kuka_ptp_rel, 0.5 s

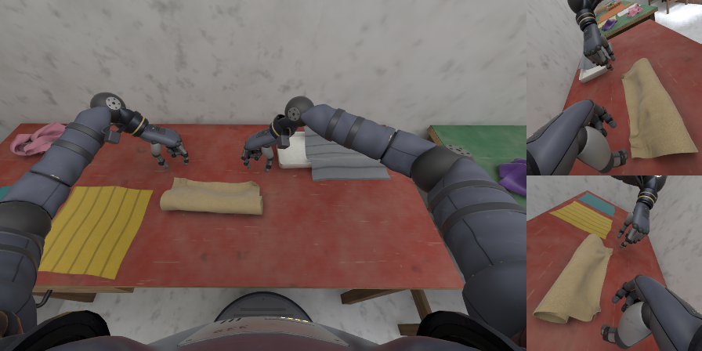R joints 68 22 -79 79 92 -59 -23, 534 18 883, -17 2 -98, 26 96 -3, 25, tips 15 19 124, 15 75 125, 7 44 74, -10 40 66, -21 39 60. L joints 48 43 -39 72 91 -88 -58, 546 279 883, -18 -1 -98, -24 97 3, 25, tips 15 -19 124, 15 -75 125, 6 -43 74, -10 -40 66, -22 -39 59. Torso joints 705. Base. Head 0 54. Camera 123 0 1408, 58 0 -81, 0 -100 0

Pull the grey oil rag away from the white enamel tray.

R: PTP_REL {A1 2.75, A2 7.63, A3 -2.57, A4 18.01, A5 -18.61, A6 3.75, A7 26.71}
R: GRIP(25.2)
L: PTP_REL {A1 -6.33, A2 7.23, A3 3.92, A4 18.04, A5 -5.15, A6 11.21, A7 16.28}
L: GRIP(25.0)
